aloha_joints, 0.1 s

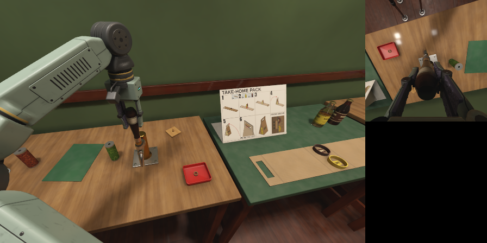R joints -63 111 63 99 63 111 149, 655 61 1077, 0 0 -100, 28 96 0, 35. Torso joints 619. Base. Camera 241 -19 1363, 78 -18 -60, -22 -98 0
[-1.092, 1.929, 1.101, 1.737, 1.107, 1.942, 2.608, 0.29, 0.619, 0.000, 0.000, 0.000]

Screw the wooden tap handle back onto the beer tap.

[-1.117, 1.975, 1.133, 1.735, 1.072, 1.898, 2.341, 0.38, 0.618, 0.000, 0.000, 0.000]
